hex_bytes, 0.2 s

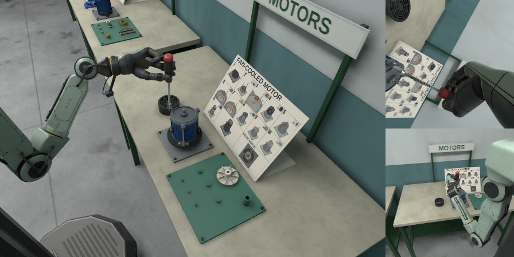R -85 524 761, 92 14 -36, 37 -6 93, 20, tips 19 36 148, 31 72 150, 8 77 149, -14 52 68. Base. Camera 835, 0 72 69, 100 0 0

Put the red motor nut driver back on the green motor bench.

8067F08066808177EBF4C800800800800800800800800800800800800800800800
